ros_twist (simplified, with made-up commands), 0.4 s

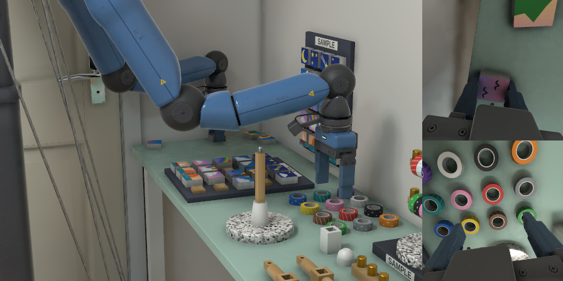R 549 -362 77, 0 0 -100, 0 -100 0, 94. L 528 340 16, 0 0 -100, 5 -100 0, 41. Base. Camera -149 -1628 568, 31 91 -26, 95 -32 -1

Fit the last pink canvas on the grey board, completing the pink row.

right_twist: {linear: {x: 0.000, y: 0.000, z: 0.000}, angular: {x: 0.00, y: 0.00, z: 0.00}}
right_gripper: {position: 0.094}
left_twist: {linear: {x: -0.006, y: -0.017, z: 0.099}, angular: {x: 0.00, y: 0.00, z: -0.04}}
left_gripper: {position: 0.031}
cmd_vel: {linear: {x: 0.000, y: 0.000}, angular: {z: 0.000}}
